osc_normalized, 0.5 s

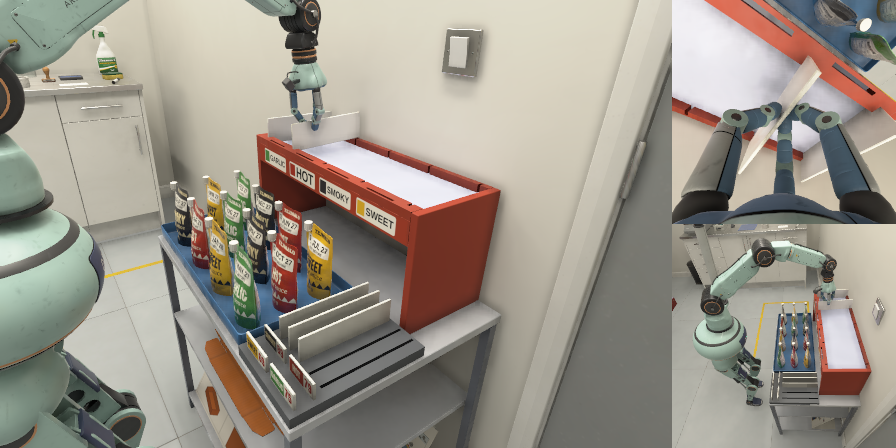R 634 144 324, 10 -4 -99, 0 100 -4, 0, tips 0 -11 147, 5 4 145, -5 4 146. Base. Camera 57 -773 571, 52 73 -44, 82 -58 2

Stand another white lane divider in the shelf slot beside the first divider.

[0.022, 0.004, -0.083, 0.011, 0.052, 0.000, 1.00, 0.000, -0.095, 0.056, 0.093, 0.063, 0.081, -0.093, 0.065, 0.080, 0.000, 0.000, 0.000]
